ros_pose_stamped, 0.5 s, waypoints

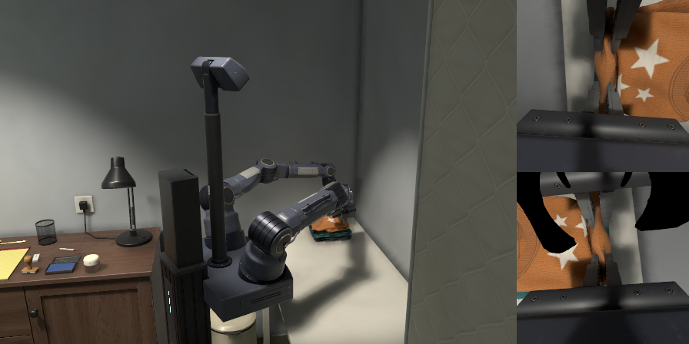R 692 200 850, 43 41 -80, 88 -38 27, 9. L 719 266 849, 20 -20 -96, -89 38 -27, 10. Base. Camera -636 -1397 1702, 46 84 -29, 87 -49 -3
right_pose: {position: {x: 0.6921, y: 0.1999, z: 0.8505}, orientation: {x: -0.771, y: -0.555, z: -0.309, w: 0.045}}
right_gripper: {position: 0.0087}
left_pose: {position: {x: 0.7192, y: 0.2656, z: 0.8489}, orientation: {x: -0.539, y: 0.830, z: -0.142, w: 0.031}}
left_gripper: {position: 0.0097}
base: {forward: 0.0000, left: 0.0000, turn_left: 0.000}

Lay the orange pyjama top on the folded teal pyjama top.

right_pose: {position: {x: 0.7054, y: 0.1960, z: 0.8548}, orientation: {x: -0.767, y: -0.559, z: -0.314, w: 0.033}}
right_gripper: {position: 0.0297}
left_pose: {position: {x: 0.7328, y: 0.2617, z: 0.8537}, orientation: {x: -0.537, y: 0.829, z: -0.154, w: 0.038}}
left_gripper: {position: 0.0297}
base: {forward: 0.0002, left: -0.0002, turn_left: 0.000}
